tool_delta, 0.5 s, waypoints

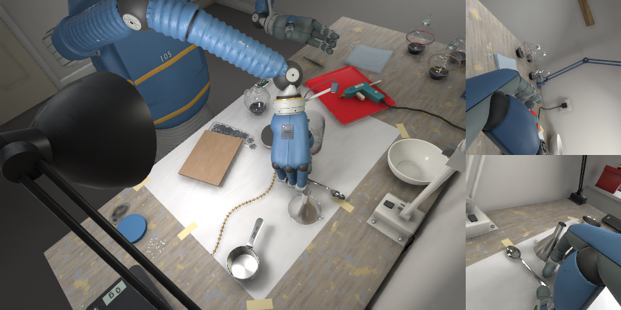R 123 746 464, 21 97 -8, -30 -1 -95, 8, tips 30 51 176, 32 99 179, 11 70 119, -19 65 106. L 220 602 1007, 14 -17 -98, -96 -28 -9, 154, tips 26 17 196, 37 -167 198, 7 -168 200, -22 -169 194. Camera 749, -11 79 61, 99 14 0

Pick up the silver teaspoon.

R499500504500500500501t500500500i500500500m500500500r500500501 L500500500
